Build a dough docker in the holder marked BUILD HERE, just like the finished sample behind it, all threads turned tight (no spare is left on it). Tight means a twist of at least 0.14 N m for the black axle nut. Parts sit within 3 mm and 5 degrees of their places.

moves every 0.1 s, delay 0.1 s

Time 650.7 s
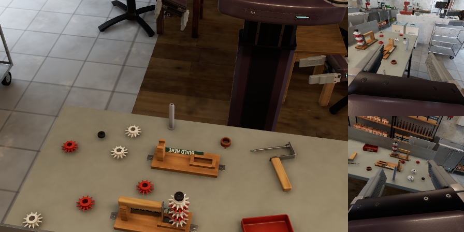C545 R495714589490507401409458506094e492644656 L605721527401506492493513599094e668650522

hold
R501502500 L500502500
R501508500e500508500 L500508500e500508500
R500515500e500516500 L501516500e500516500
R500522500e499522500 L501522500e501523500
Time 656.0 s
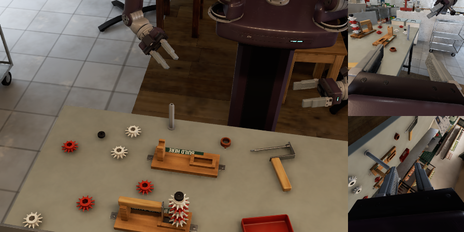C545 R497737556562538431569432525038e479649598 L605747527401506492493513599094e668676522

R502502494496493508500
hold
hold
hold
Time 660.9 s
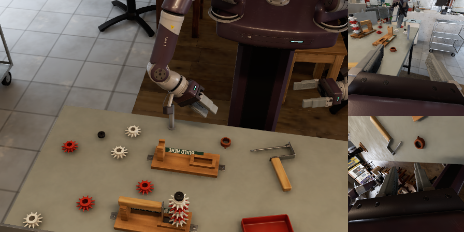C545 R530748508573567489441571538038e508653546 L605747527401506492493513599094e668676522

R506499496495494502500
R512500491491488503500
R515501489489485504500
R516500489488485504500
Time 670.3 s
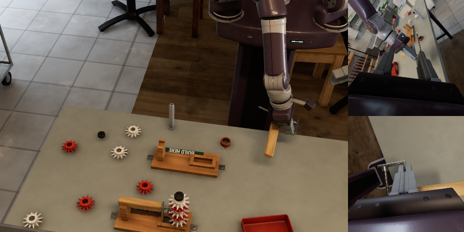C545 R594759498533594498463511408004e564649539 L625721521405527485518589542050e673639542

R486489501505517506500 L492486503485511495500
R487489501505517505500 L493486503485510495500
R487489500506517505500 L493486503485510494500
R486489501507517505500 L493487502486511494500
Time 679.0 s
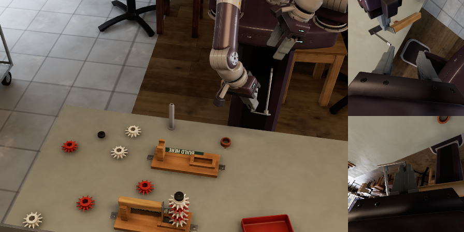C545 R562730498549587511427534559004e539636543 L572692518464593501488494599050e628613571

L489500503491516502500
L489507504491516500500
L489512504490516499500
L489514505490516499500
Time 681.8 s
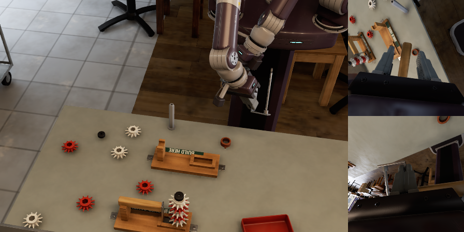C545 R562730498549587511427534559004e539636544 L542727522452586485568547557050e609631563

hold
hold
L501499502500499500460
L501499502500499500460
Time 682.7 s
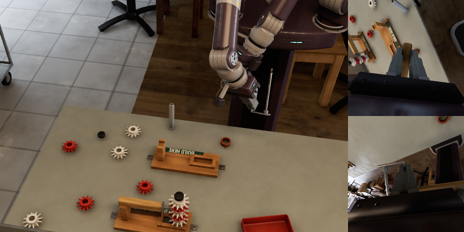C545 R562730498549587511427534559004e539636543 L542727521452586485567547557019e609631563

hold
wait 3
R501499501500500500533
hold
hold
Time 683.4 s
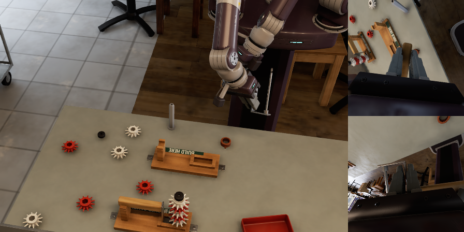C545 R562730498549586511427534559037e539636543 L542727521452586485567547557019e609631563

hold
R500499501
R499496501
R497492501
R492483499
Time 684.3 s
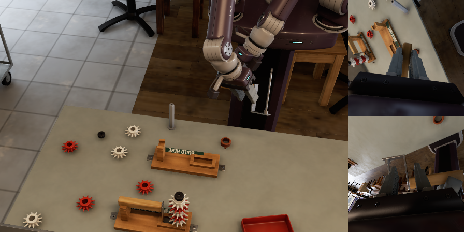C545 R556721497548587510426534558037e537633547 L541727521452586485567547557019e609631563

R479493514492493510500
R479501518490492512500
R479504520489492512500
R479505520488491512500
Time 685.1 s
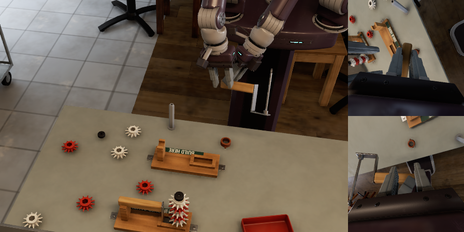C545 R536720511519597487407522530037e538617569 L541727521452586485567547557019e609631563

R481503519485492510500
R481503519485491509500
R481503519485491508500
R480503520486492508500
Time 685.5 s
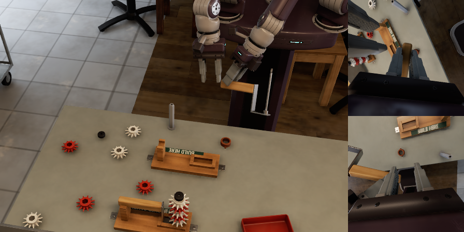C545 R527722518510594467402515514037e537615580 L541727522452586485567547557019e609631563

R480503521485492507500
R482503521485492506500e502511527
R484504521485491505500e495505513
R484504519485491505500e489503505
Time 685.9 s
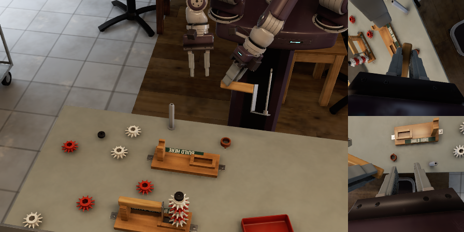C545 R519723527506585447400508501037e537619591 L541727522452586485567547557019e609631563

R483502515485492505500e486506504 L501500499
R487501511488494504500e487506503 L503501497502498500500
R493500508492496502500 L507502495504496499500
R498500505 L512504489507493499500
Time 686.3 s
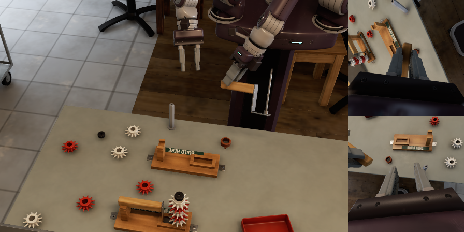C545 R512724532508573432401501490037e532621592 L542728521452587486566546559019e609631562

L517507484510490499500
L519509481513487499500
L519510480514486499500
R501499500 L519509479513486500500
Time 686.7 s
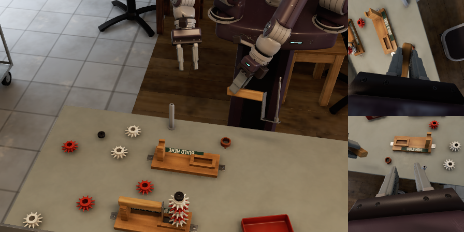C545 R512724533508572431401500489037e532621592 L548731513455589494556533576019e609634554

L519509480513486501500
L518508480513487501500
L518508480513487502500
L518509480513486503500
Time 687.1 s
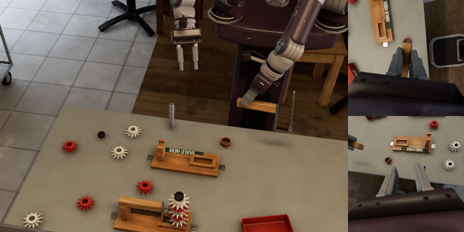C545 R512724533508572431401500489037e532621592 L556735504455589504539516591019e612639544

L518508479512486504500
L518508479512486505500
L517507479512486505500
L517508479512486506500
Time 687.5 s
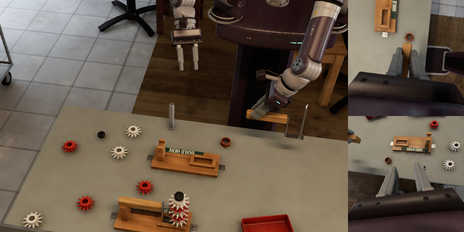C545 R512724533508572431401500489037e532621592 L563739495448585511519499598019e616646534

L517508479512486507500
L516507479511487507500
L515506481510488507500
L512505486507490506500
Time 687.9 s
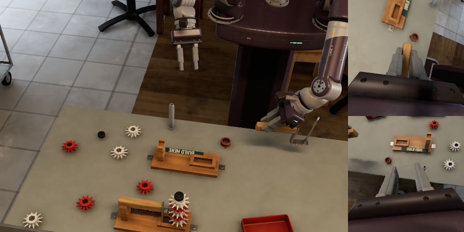C545 R512724533508572431401500489037e532621592 L570743485438577515501482598019e623654526

L508503490504493504500
L504500496
L501499500501499500500
hold
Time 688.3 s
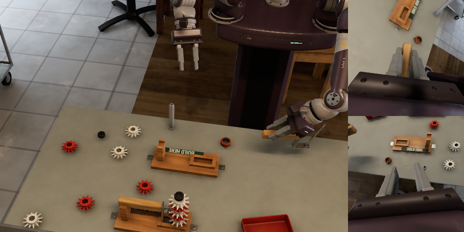C545 R512724533508572431401500489037e532621592 L572744481433573513494476597019e625657524

L501499501500500500500
L501499501
hold
hold
B504493494
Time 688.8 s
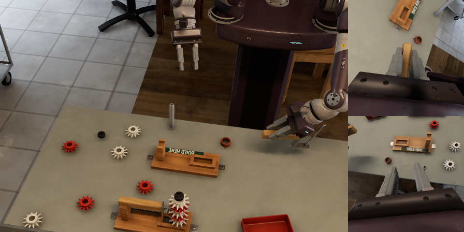C545 R512724533508572431401500489037e532621592 L572744481433573514494476597019e625657524

B511482482
B518469471
B523459461
B526452454
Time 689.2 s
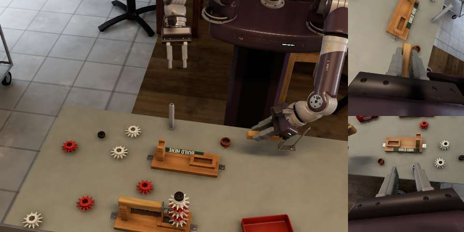C545 R498724535503572431400500495037e523621592 L556744479433572517500476597019e613657519

R498500501499500500500 B528448450
B528448451
B526452455
B523460462
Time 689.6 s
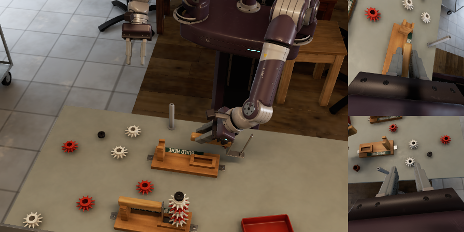C545 R459725543492572431401500511037e493621596 L507745479437573528515476596019e568657509

R503498501 B517471472
B510483483
hold
hold
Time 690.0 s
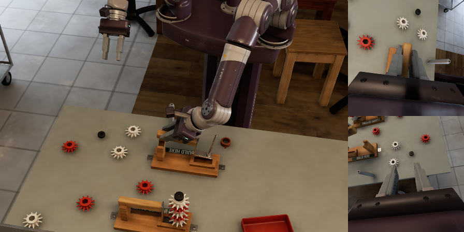C545 R446725547489572431401500517037e484621599 L490745481439573532521476595019e554656507

hold
hold
hold
hold
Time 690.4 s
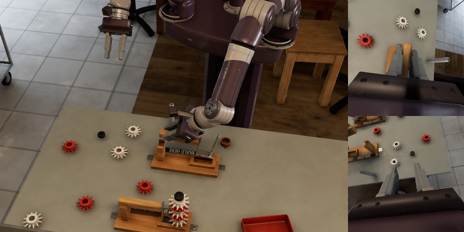C545 R447724547488572431401500517037e483621599 L492744481439573532520476595019e554657507

hold
hold
hold
hold
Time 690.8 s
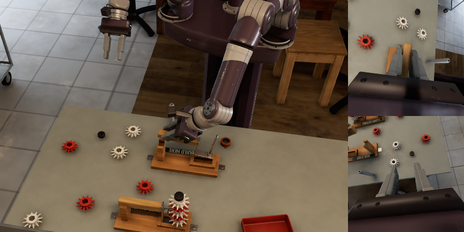C545 R448724547488572431401500517037e483621599 L492744481439573531520476595019e554657507

L500501501
L499503502
L499507503501500499500
L499510504501500498500
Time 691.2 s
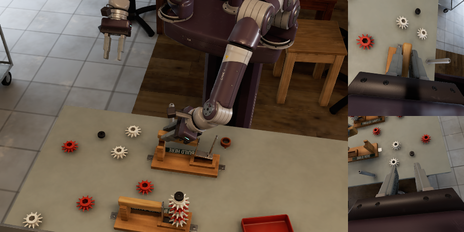C545 R447724547488572431401500517037e483621599 L491746481439573532520475595019e553658507

L500510504
L500507503500500499500
hold
hold
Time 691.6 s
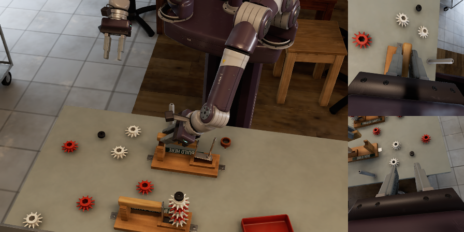C545 R447724547488572431401500517037e483621599 L491750482441574532520475595019e552660506

L501499501
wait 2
L501503501
L501507501
L500507501
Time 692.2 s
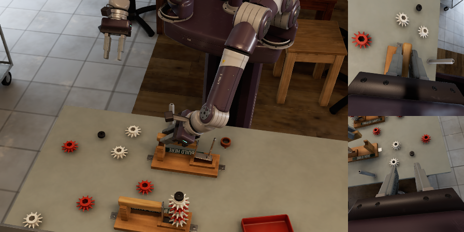C545 R447724547488572431401500517037e483621599 L491751482441574533520474595019e551662506

L501504500
L502502501498500500500
L502501502496500500500
L502499504493499501500
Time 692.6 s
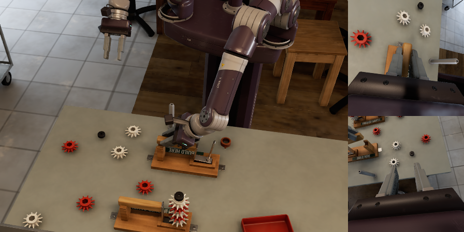C545 R447724547488572431401500517037e483621599 L491753482440574531520476595019e551662506

L504498506490499501500
L504499509488499502500
L504500510487498501500
L502503508490499499500
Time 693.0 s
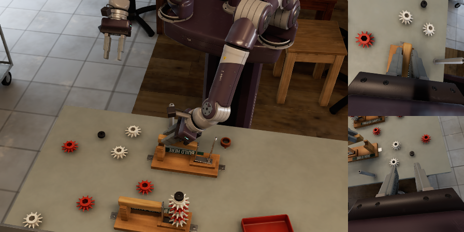C545 R447724547488572431401500517037e483621599 L491754485437576518519492598019e552656512

L500505505495500497500
L500504503498500497500
hold
hold
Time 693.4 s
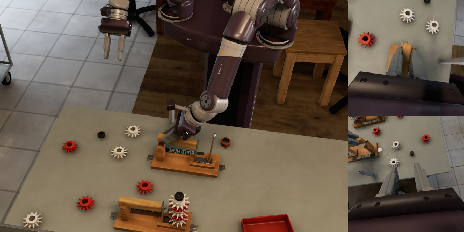C545 R447724547488572431401500517037e483621599 L491755486439579512518499598019e551656514

hold
L500503501500499497500
L497507500499499495500
L497508501499500495500
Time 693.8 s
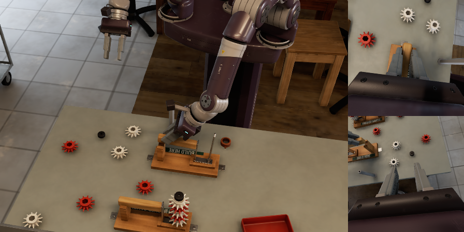C545 R447724547488572431401500517037e483621599 L490756486441580511518499598019e550656514

L498507501499500496500
L499507501500500497500
L499504501500500498500
hold
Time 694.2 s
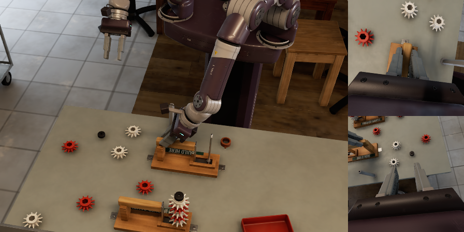C545 R447724547488572431401500517037e483621599 L489760486446583511517499598019e547658514

L501500501
L501500501500500500500
hold
L501500501500500500540
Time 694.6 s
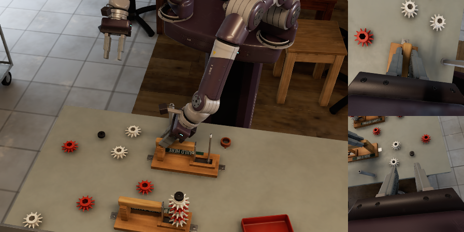C545 R447724547488572431401500517037e483621599 L489760487446583510517499598019e547658514

L501500501500500500540
L500499500500500500540
hold
L501499501
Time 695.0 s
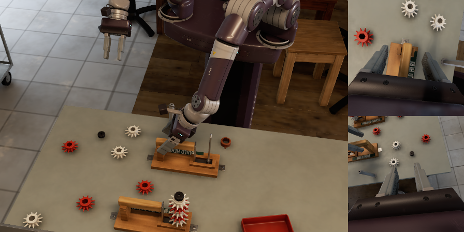C545 R447724547488572431401500517037e483621599 L489760487446584510517499598076e547658514

hold
hold
L503496500
L505491500
L510482499
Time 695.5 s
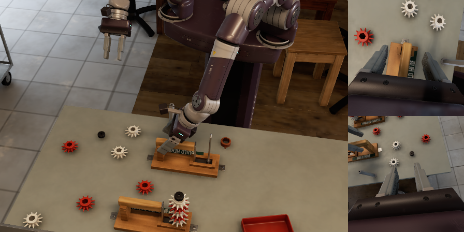C545 R447724547488572431401500517037e483621599 L490759486446584510517499598076e548656514

L515474500
L517473508
L518479520
L516487536501500501500
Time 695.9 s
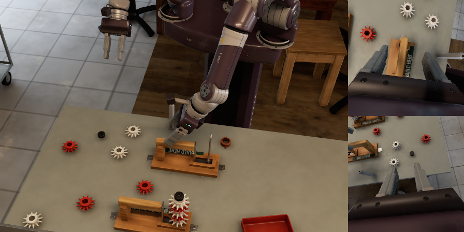C545 R447724547488572431401500517037e483621599 L496749490446583510517499599076e553647519

L515494548501500502500
L514499554
L512500555500501502500
L502502551501501502500
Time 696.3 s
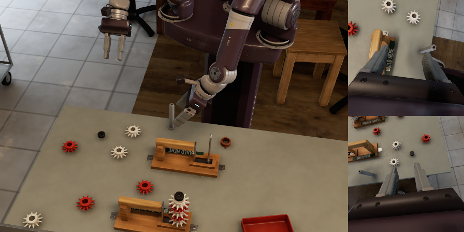C545 R447724547489572431401500517037e483621598 L501747511443582509517500599076e558641532

L491506544501501502500
L485512532501500502500
L483516520501500502500
L489516510
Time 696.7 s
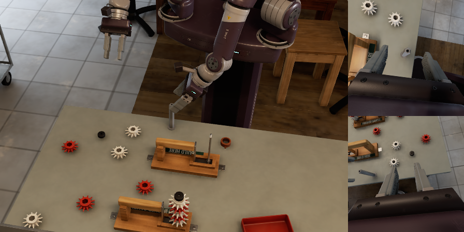C545 R447724547488572431401500517037e483621599 L496752525441580510517500599076e555645539

L497512503
L501505501500500501500
L502501501
hold
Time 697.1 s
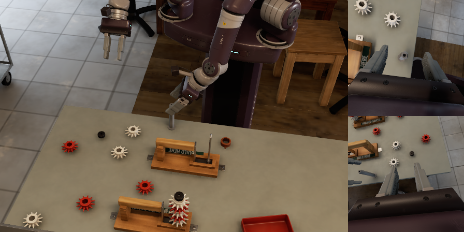C545 R447724547488572431401500517037e483621598 L495755525440579511517500599076e554648539

hold
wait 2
L500500500
L500500499
hold
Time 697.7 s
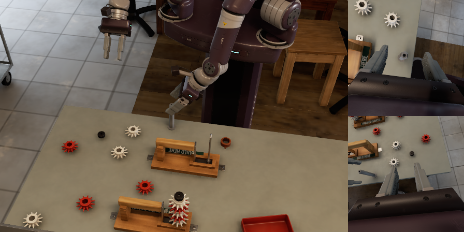C545 R447724547488572431401500517037e483621599 L495755525440579511517500599076e554648539

L501499500
hold
hold
L501501500
L500503499
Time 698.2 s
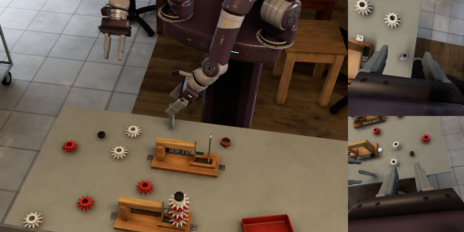C545 R447724547488572431401500517037e483621599 L495756525440579511517500599076e554648538

L500507499
L501509500
L501509500
L501506500
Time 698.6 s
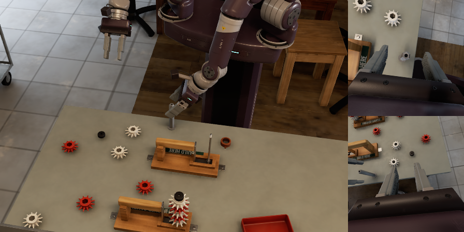C545 R447724547488572431401500517037e483621599 L494759525440579511517500599076e553651537

L501503500
hold
hold
hold
L501499500500500500460
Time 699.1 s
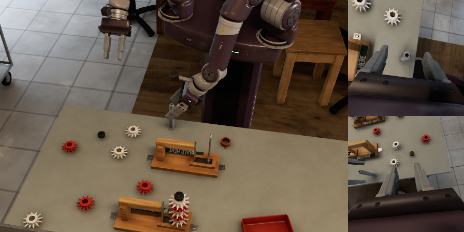C545 R447724547488572431401500517037e483621599 L494760525440579511517500599076e553652537

L501499500500500500460
L501500501500500500460
L501500501500500501464
hold
